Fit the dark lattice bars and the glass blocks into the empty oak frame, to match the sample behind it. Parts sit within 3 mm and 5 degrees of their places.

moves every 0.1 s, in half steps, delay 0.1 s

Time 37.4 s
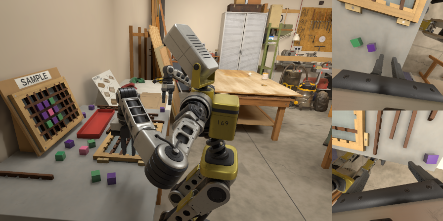C520 R503609571497597477464520591110e565589603 L470605413500600500600500493023e502574353

R454512497489442517500e464512499
R452512497490440520500e462508498
R450512496492440520500e460502499
R451514495493438521500e460500499
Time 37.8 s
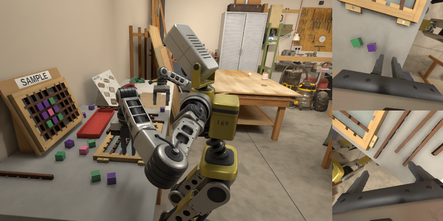C520 R492612571497594467423519561110e556592603 L470605413500600500600500493023e502574353

R448512496497436523500e460496499
R448512496497436523500e456492497
R447510497500436522500e456488497
R449510498501436523500e454484497
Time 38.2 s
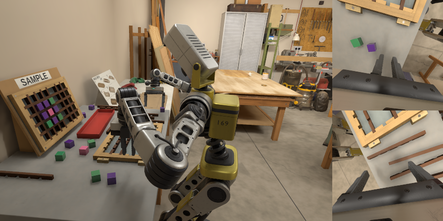C520 R482614570499593463403508525110e548591603 L470605413500600500600500493023e502574353

R450510501504436522500e459480497
R453508505505436521500e455476495
R453506507507438522500e460472495
R457504509508440520500e463470494
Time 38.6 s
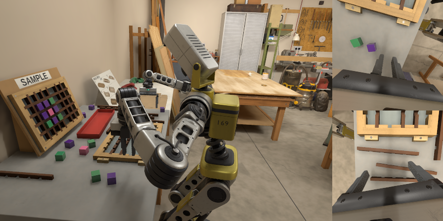C520 R470616570502594466404491472110e536585601 L470605413500600500600500493023e502574353

R459502515510442519500e465468493
R461498518512446515500e468466492
R464496522513448514500e472464492
R466494525513450514500e472464492
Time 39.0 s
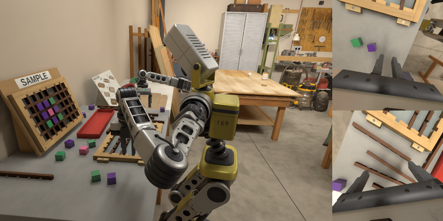C520 R463616573502596473423485438110e531580600 L470605413500600500600500493023e502574353

R470492527514454512500e479464493
R474488529513458509500e480466490
R475486530514460507500e482464491
R480488530514464507500e486470493
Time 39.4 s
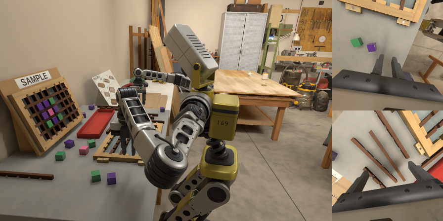C520 R456614579502599484450487415110e526572598 L470605413500600500600500493023e503574353

R483486529513468505500e489470492
R485484528512474504500e490474493
R487484525510478503500e490474493
R491488522510480503500e496480495
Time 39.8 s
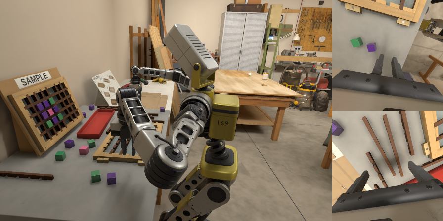C520 R452612585501600494472494404110e523566597 L470605413500600500600500493023e502574353

R492490516508484502500e496486495
R494492512506490501500e497490496
R498496508502494501500e498496499
R498496504e498494499
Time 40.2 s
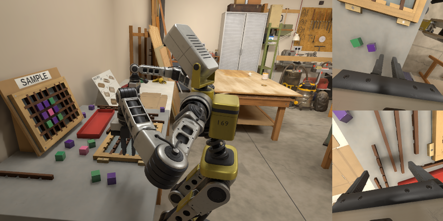C520 R450609589500600500484500401110e522563596 L470605413500600500600500493023e502574353

R499498502500500500500e498498499
R500500500
hold
hold
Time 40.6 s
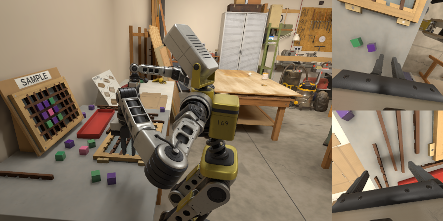C520 R450609589500600500485500401110e522562596 L470605413500600500600500493023e502574353

R505492498
R513482496500502500500
R537480490500506500500
R569486480500512500500
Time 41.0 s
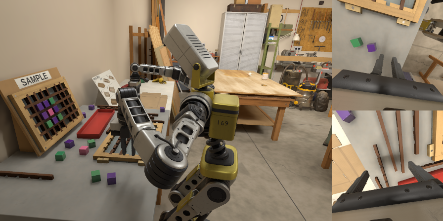C520 R452607589500600500484500401110e523562596 L470605413500600500600500493023e502574353

R600492473500518500500
R620496468500520500500e602508533
R628498465500522500500e610508526
R632500463498522499500
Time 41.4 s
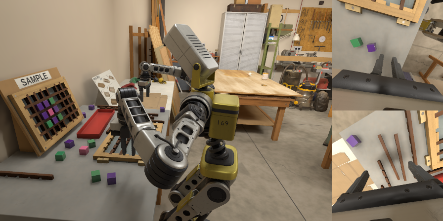C520 R471605584499600500473500404110e540563603 L470605413500600500600500493023e502574353

R634502464499522497500
R634500464499522497500
R624500465499522497500
R609500469499520497500
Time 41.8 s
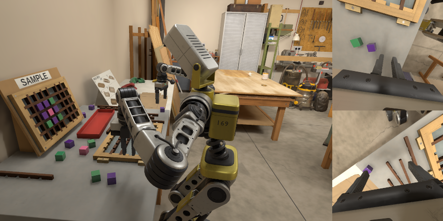C520 R499605576499600501458500409110e563568605 L470605413500600500600500493023e502574353

R579500478499514497500
R547500488498508499500
R521500495
hold
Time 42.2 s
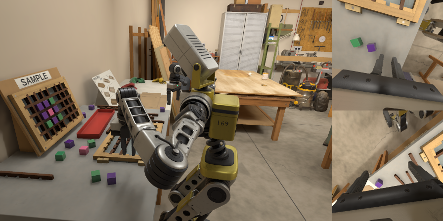C520 R516605571499600500448500414110e578573602 L470605413500600500600500493023e502574353

R500500500501500498500
hold
hold
B500500504
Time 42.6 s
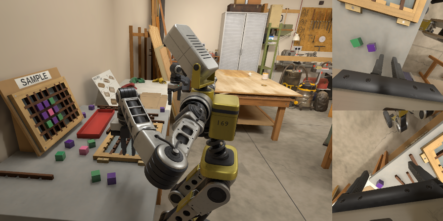C520 R517605571500600501448500415110e578573602 L470605413500600500600500493023e502574353

B500500516
B500500532
B500500547
R498500499 L501500498 B500500558
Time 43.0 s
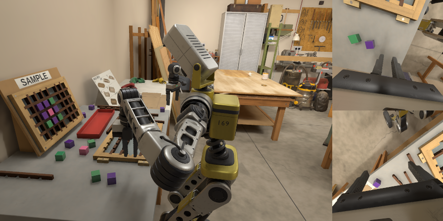C520 R511605569500600500454500411110e567573604 L474605408500600500600500499023e513574349

L501500498 B500500566
B500500571
B500500571
B500500567
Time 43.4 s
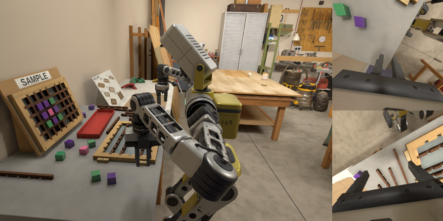C520 R495605560500600500469500405110e547573605 L486605395500600500599500516023e532575345

B500500560
B500500549
B500500535
B500500519
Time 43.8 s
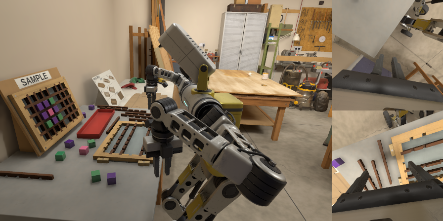C520 R480605547500600501488501401110e521573601 L503605384500600501594500535023e559575343

R502500501
L497500501
hold
hold
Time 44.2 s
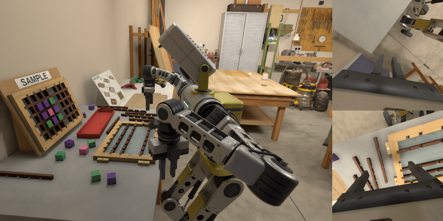C520 R478605546500600500490500400110e520573600 L504605383500600501593500537023e560574343

hold
R497502505500500500460
R490506515500500500460
R475514534500502500460
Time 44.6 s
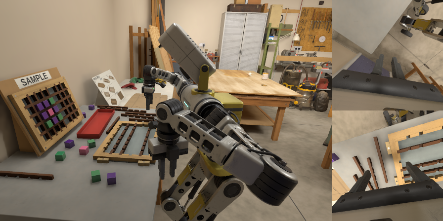C520 R477606547500600500490500400070e520573601 L504605383500600500593500537023e560574343

R461522558500502500460
R447526581500502500461
R438528594501502503500
R432530600502502510500
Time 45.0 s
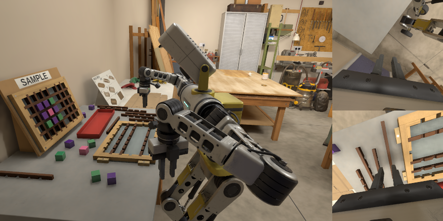C520 R469610560500600500489500401023e524575601 L504605383500600500593500537023e560574343

R429530601502502514500
R429530603501504519500
R427528602504504522500
R429528598506502523500e501506498
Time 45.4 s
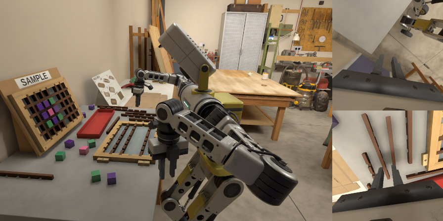C520 R454617582490599501486499401023e527575601 L504605383500600501593500537023e560574343

R435528590504502522500e496506498
R449526568504502518500
R465522545502502513500
R482516522
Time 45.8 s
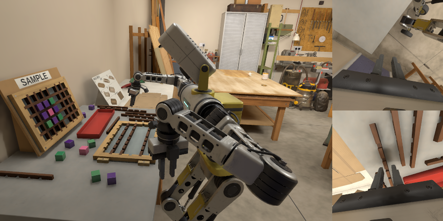C520 R442622598477597504485500401023e527576601 L504605383500600500593500537023e560574343

R494508508
R498504499501500503500
hold
R500502500
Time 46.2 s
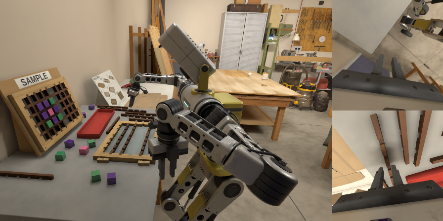C520 R440624600475597504485500401023e526576601 L504605383500600500593500537023e560574343

hold
hold
hold
R498514499
R498528499500498500500
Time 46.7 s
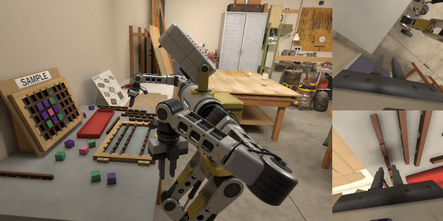C520 R440625600474597504485500401023e526576601 L504605383500600500593500537023e560574343

R498538499
R498536499
R500526500
R500514500
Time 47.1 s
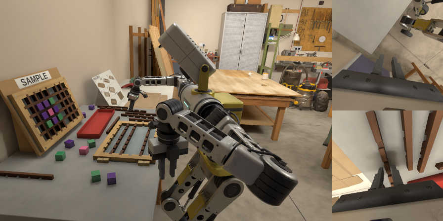C520 R440632600475597504486500401023e526576601 L504605383500600500593500537023e560574343

hold
hold
R500500500500500500477
hold
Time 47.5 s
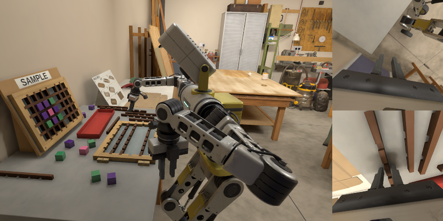C520 R440633600475597504486500401022e526576601 L504605383500600500593500537023e560574343

hold
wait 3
R500482500
R501462498500502500500
R502440488500504500500
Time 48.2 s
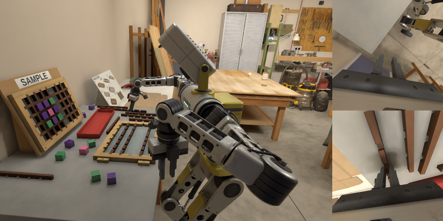C520 R440631600474597504485500401011e526576601 L504605383500600500593500537023e560574343

R506432471500510500500
R511450440500520500500
R518480410500532500500
R521496387500540500500
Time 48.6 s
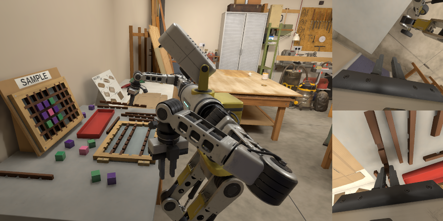C520 R442620591475597507474500403011e526575601 L504605383500600500593500537023e560574343

R524500375500542500500
R526500372500544500500
R526500372500546500500
R524500371498546499500e405478475 Le498500499
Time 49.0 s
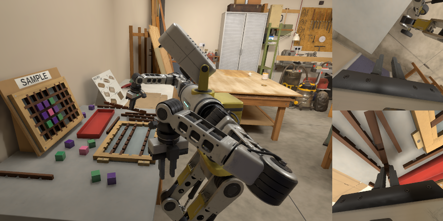C520 R446619568477596514449500414011e519574600 L504605383500600500593500537023e560574343

R525500369498544499500e393472462
R527498370500546500500e382470445
R527502370500546500500e378472427
R525500369500546500500e378474409
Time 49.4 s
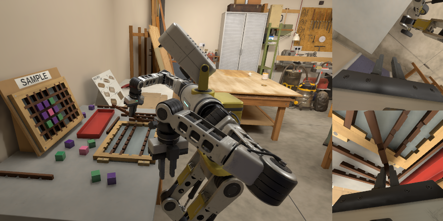C520 R452619540483596520424500435011e496568592 L504605383500600500593500537023e559575343

R527500370499546497500e386478393
R527500370500546496500e398480379
R527500370502548492500e413484369
R530500369503548490500e430490371
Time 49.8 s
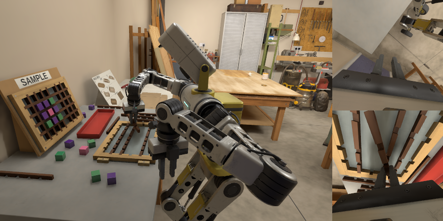C520 R458620513492596525407502464011e472563570 L504605383500600500593500537023e559575343

R529502371501546489500e448496371
R526514385498542490500
R520526405497536492500
R512528438497522496500
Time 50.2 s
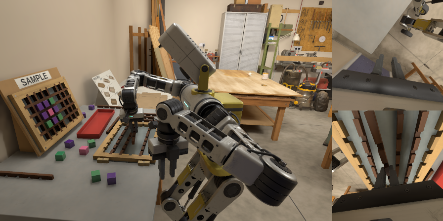C520 R465621486508596527401510496011e460563543 L504605383500600500593500537023e559575343

R504524471499512497500
R500516491
R499510497
hold
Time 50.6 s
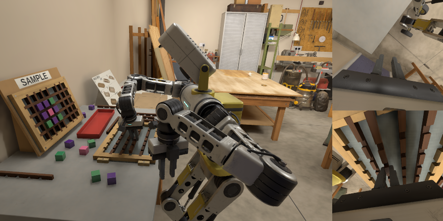C520 R466626478514596526401512507011e458566535 L504605383500600500593500537023e559575343

R500502500
hold
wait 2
R500502500
R500508500499500502500
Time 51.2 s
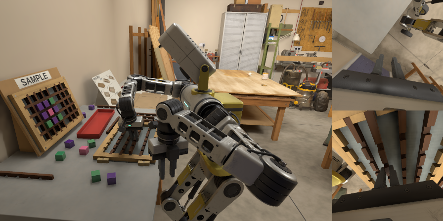C520 R466626477514596525401512507011e458567535 L504605383500600500593500537023e559575343

R499510497
R500506496
R498502495
R495502497
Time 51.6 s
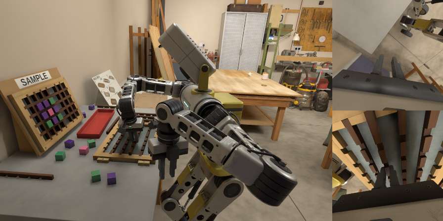C520 R466628477513596525401512507011e458567535 L504605383500600500593500537023e559575343

R496504500501500503500
R497508501500500509500
R497510501499500515500
R497512501499500515500
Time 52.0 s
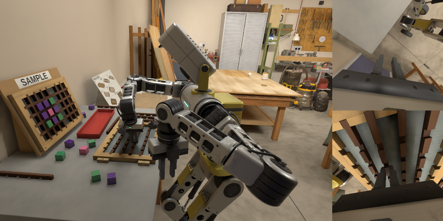C520 R466629477509596526401508506011e458567534 L504605383500600500593500537023e560575343

R500512500498502512500
R500512500498502508500
R500512500
R500512500
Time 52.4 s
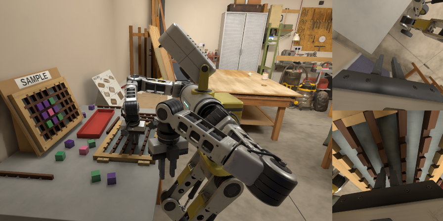C520 R466630477502596526400500506011e458567534 L504605383500600500593500537023e559575343

R500514500
hold
R498500499500500500500
hold
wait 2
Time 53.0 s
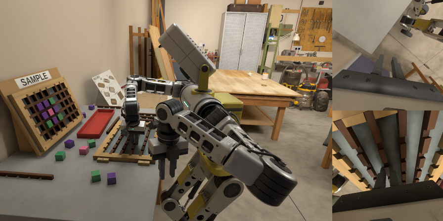C520 R466630477501596526400500506011e458567533 L504605383500600500593500537023e559575343

hold
hold
R499486502497502501500
R499470502
R500462500
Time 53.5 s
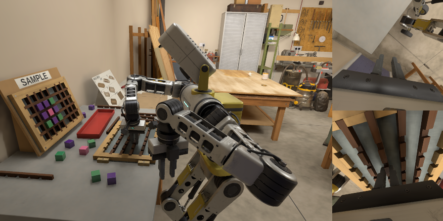C520 R466628477501597525400500506011e458566535 L504605383500600500593500537023e559575343

R498464499
R493476501
R487488502
R483500502500502500500
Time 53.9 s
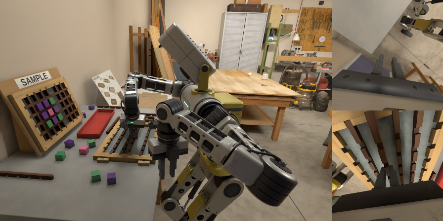C520 R465622477501597525400500507011e459563535 L504605383500600500593500537023e559575343

R484508501
R490520502
R497528501
R500524500
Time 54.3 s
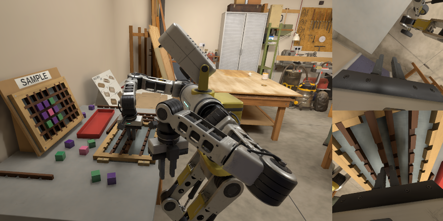C520 R462625477502597525400500508011e458564535 L504605383500600500593500537023e559575343

R501516498
hold
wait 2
R499498502500500500500
R502492501498502499500
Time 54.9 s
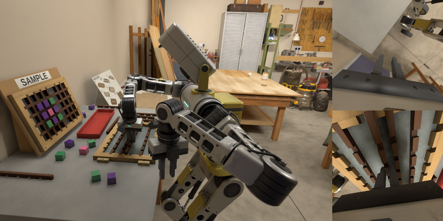C520 R462627477501597524400499508011e458566536 L504605383500600500593500537023e559575343

R511492501497502492500
R520496501498500486500
R520500501499498484500
R518500500498500486500
